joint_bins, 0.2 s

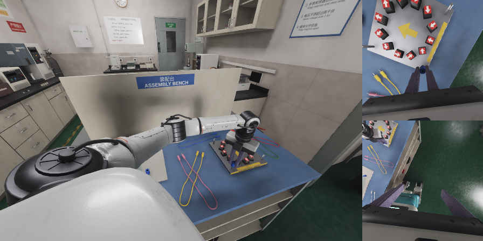R joints 150 32 -101 85 -39 115 -120, 335 -164 524, 0 0 -100, 0 -100 0, 128. L joints 68 29 -65 64 -113 93 41, 583 243 63, 0 0 -100, 19 -98 0, 19. Torso joints 404. Base. Head 54 32. Camera 123 72 575, 50 68 -53, 81 -59 0

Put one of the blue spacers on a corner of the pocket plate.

128 128 128 128 128 128 128 255 124 126 126 125 126 122 127 0 128 128 128 128 128 128
